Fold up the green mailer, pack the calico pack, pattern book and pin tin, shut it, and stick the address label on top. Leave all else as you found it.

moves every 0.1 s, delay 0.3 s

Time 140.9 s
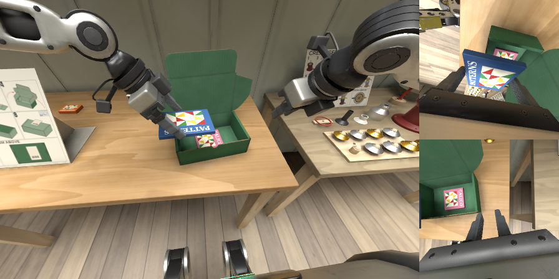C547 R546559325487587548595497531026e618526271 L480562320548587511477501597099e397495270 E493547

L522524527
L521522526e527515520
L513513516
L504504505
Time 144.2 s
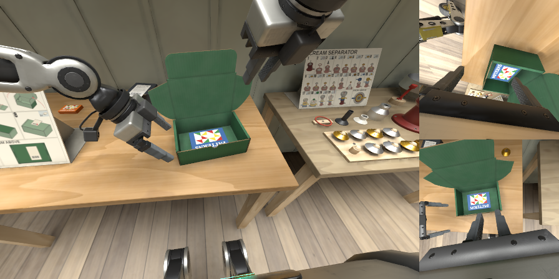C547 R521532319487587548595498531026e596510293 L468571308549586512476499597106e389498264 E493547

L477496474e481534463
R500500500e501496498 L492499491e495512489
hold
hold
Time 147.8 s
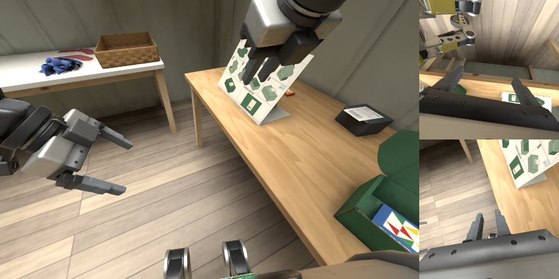C547 R521532319487587548595497531026e597509291 L452567288549586512477500597106e371515237 E493547

B500500517
R501500500 L501500501 B500500509
B502500503
B510500500
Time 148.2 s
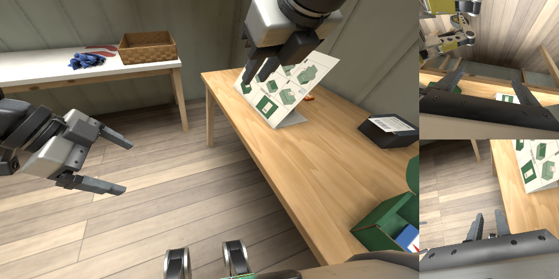C547 R521532319487587548595497531026e596509292 L452567288549586512477500597106e371515236 E493547

B521500500
B533500500
B544500500
B552500500
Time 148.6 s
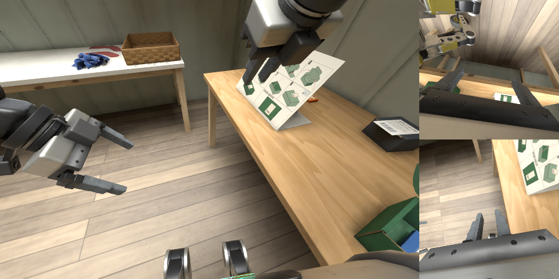C547 R521532319487587548595497531026e596509292 L452567289549586512477500597106e371515235 E493547

B558500500
B563500500
B565500500
B565500500
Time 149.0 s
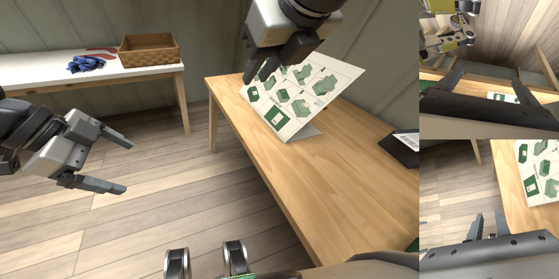C547 R521532319487587548595497531026e596509290 L452567288549586512477500597106e371515232 E493547

B562500500
B557500500
B550500500
L500500499 B542500500
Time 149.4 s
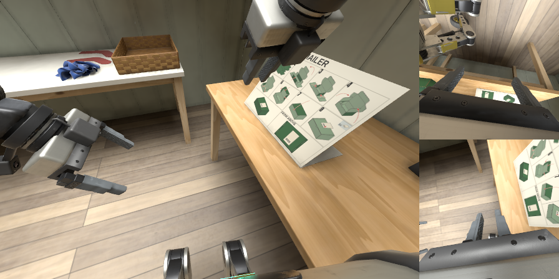C547 R521532319487587548595497531026e596509289 L452567288549586512477500597106e371515232 E493547

B532500500
B521500500
B510500500
hold
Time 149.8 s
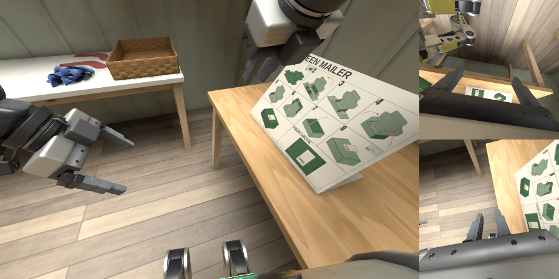C548 R521532319487587548595498531026e596509291 L452567288549587511477500597106e371515233 E493547

hold
hold
hold
hold
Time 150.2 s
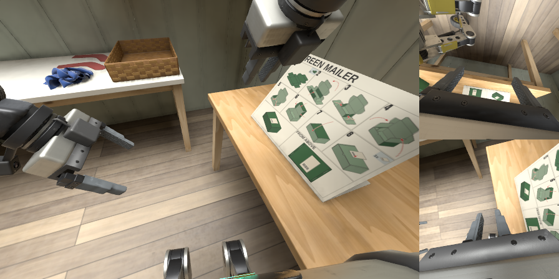C547 R521532319487587548595497531026e596509293 L452567288549586512477500597106e371515236 E493547

hold
E495499
E475493
E445483
E411472
E384463
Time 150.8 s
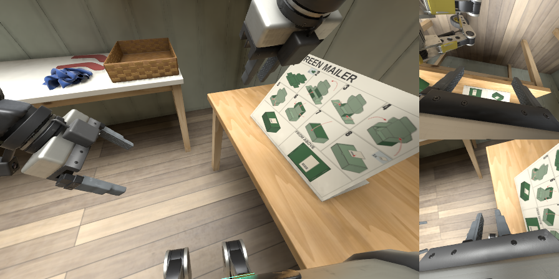C547 R520532320486587548595497532026e595509294 L452567288549586512476500597106e370515234 E493547

E369459
E370459
E385464
E413472
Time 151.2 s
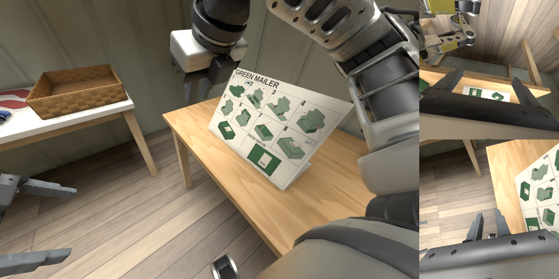C540 R483535320469587539576497565026e563512324 L432570265541586530441500581106e377518184 E470540

E448484
hold
hold
hold
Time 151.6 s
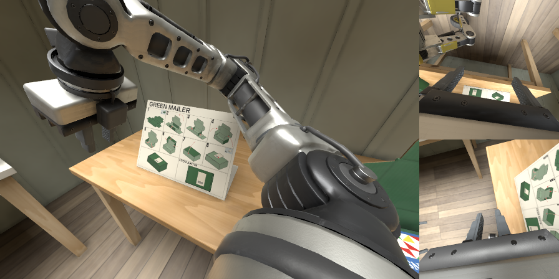C532 R442539301455587521538497593026e510516342 L421574229523586545411500545106e409522132 E443531

hold
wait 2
R509497527500500500507
R518494553500501500515
R522493564499501500500
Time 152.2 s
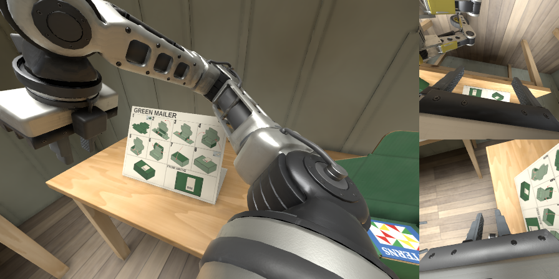C531 R438539298454587518533497594026e504517342 L421574225520586546408500540106e414522127 E440531

R521492563499501499507
R521492562
R522493563500501500507
R522493563500502500500e532507497
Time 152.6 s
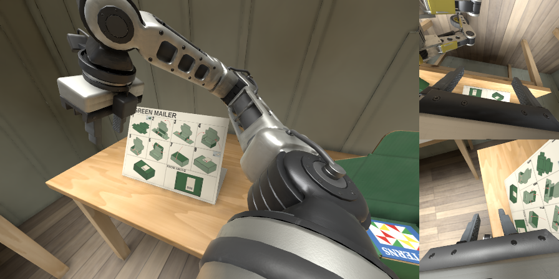C531 R444537316454587518533498594041e519522346 L421574225520586546408500540106e414522127 E440531

R521493563500502500508
R520492563
R520492563500501499507
R521492563
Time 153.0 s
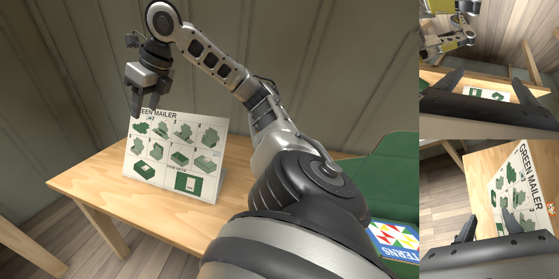C531 R453534344455587518535499594055e536527346 L421574225520586546408500540106e414522127 E440531

R521494562501502500508
R521497562501502500500
R521501560500501500503e491492501
R520513551500501499500
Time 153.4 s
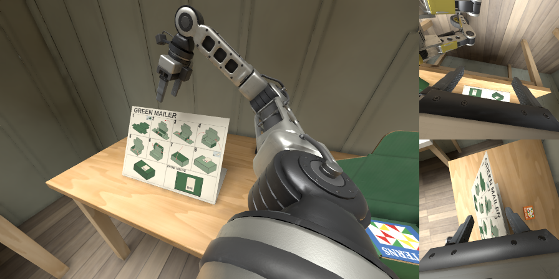C531 R463531371455588517536500593070e540529345 L421574225520586546408500540106e414522127 E440531

R518525539
R515535526501501500500
R513539516
R512540510500501500500
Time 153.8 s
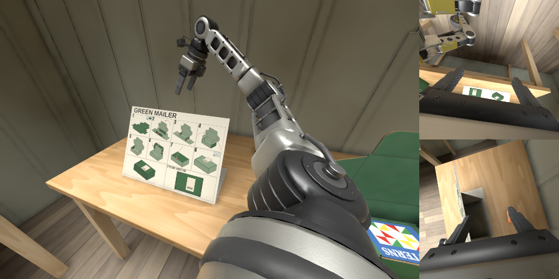C531 R472532397456588517537500593081e537527346 L421574225520586546408500540106e414522127 E440531

R511541508
R511542507
R511542507500501500500
R511542507
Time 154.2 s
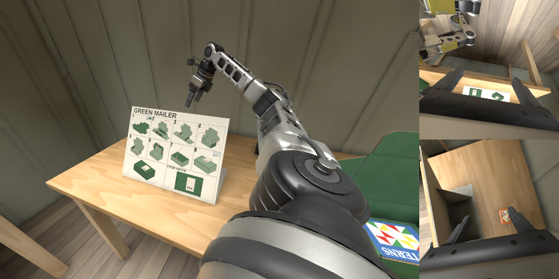C531 R478547405456588518538500592081e544532345 L421574225520586546408500540106e414522127 E440531

R511542507
R512542507
R512542507
R511542507500501500500
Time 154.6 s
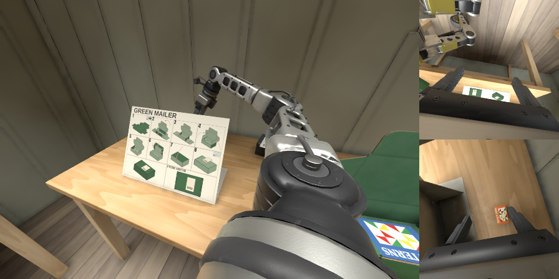C531 R484568408457588519539500592081e550536343 L421574225520586546408500540106e414522127 E440531

R510539506
R507524504
hold
R500500500
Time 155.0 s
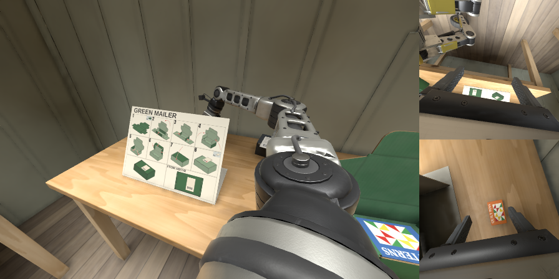C531 R488586411457588519540500592081e553538341 L421574225520586546408500540106e414522127 E440531

hold
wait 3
R500499499
hold
hold
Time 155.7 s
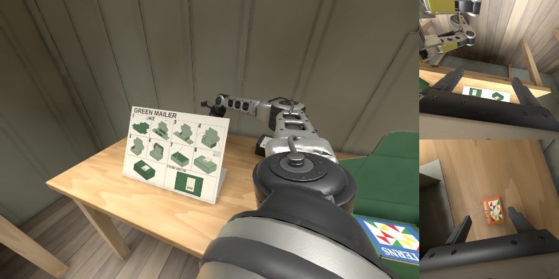C531 R490592412457588519540500592081e553538341 L421574225520586546408500540106e414522127 E440531

hold
R500517503500501500500
R500532505
R500534505500501499500
R500527503
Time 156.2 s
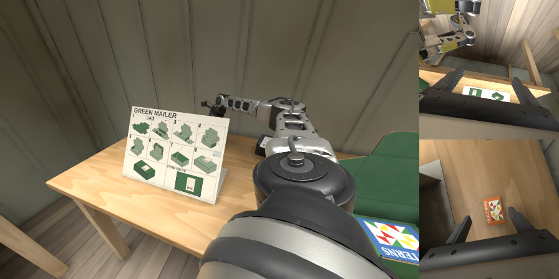C531 R490592412457588519540500592081e553538341 L421574225520586546408500540106e414522127 E440531

R499523501
R498520501
R499512501
hold
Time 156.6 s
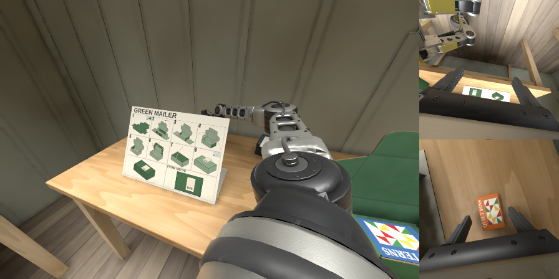C531 R490605414458589519541500591081e550541343 L421574225520586546408500540106e414522127 E440531

hold
R500500500500500500484
R500500500
hold
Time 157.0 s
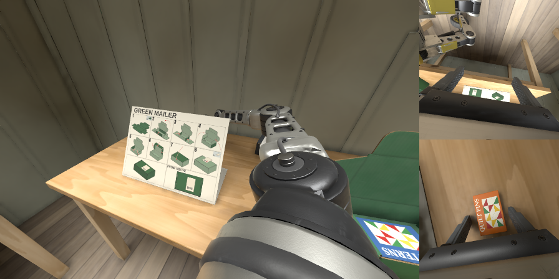C531 R490611414458588520541500591081e548543343 L421574225520586546408500540106e414522127 E440531

hold
R500500500500500500483
hold
hold
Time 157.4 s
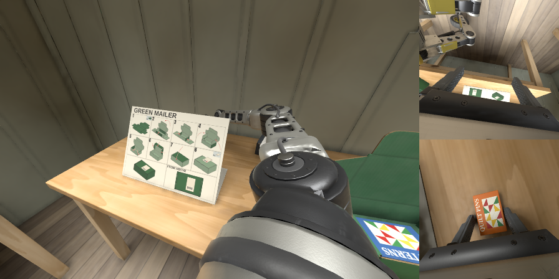C531 R490611414458588520541500591065e548543343 L421574225520586546408500540106e414522127 E440531

hold
R500500500500500500491
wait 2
R500498500e499494502 L500498500
R500492500e499489501 L500492500e500493500
R500483500e500484500 L500484500e500485500
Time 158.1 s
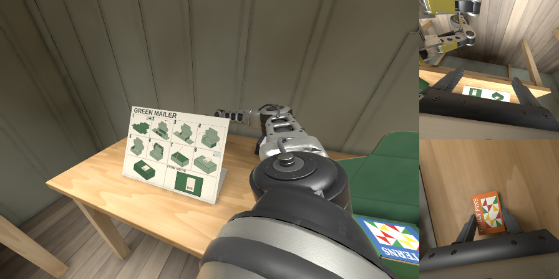C531 R490610414458588520541500591054e548543343 L421574225520586546408500540106e414522127 E440531

R501478500e501480500 L500478500e500479500
R500474500e501478500 L500475500e500478500
R500474500e501478500 L500475500e500478500
R500477500e500478500 L500477500e500478500
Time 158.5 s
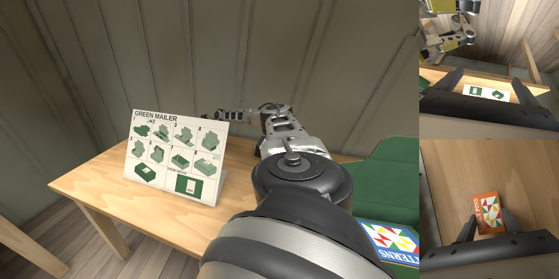C531 R490610414458588520541500591054e548543343 L421574225520586546408500540106e414523127 E440531

R500479500e499478500 L500479500e500478500
R499479500e499478500 L500479500e500478500
R500482499e499479500 L500482500e500478500
R500488499e498484501 L500488500e500483500
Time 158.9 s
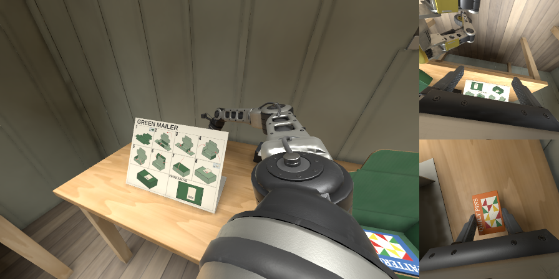C531 R490609414458588520541500591054e548543343 L421573225520587546408500540106e414523127 E440531

hold
hold
hold
hold
